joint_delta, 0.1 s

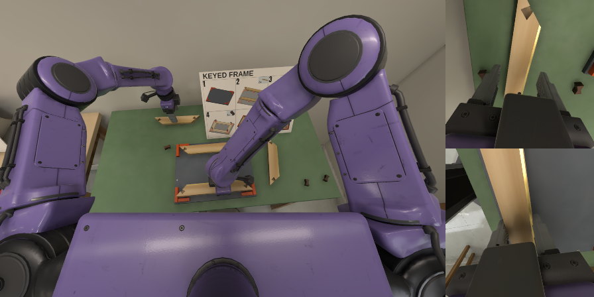R joints 120 -12 44 123 -77 -36 34, 259 2 59, 0 0 -100, 100 9 0, 41. L joints 105 15 26 64 -24 -58 -50, 609 233 66, 0 0 -100, -100 -6 0, 62. Torso joints 833. Base. Head 0 64. Camera 112 0 708, 44 0 -90, 0 -100 0

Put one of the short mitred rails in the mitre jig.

R470501490488468492519490 L462493503469495513485500 B500500500
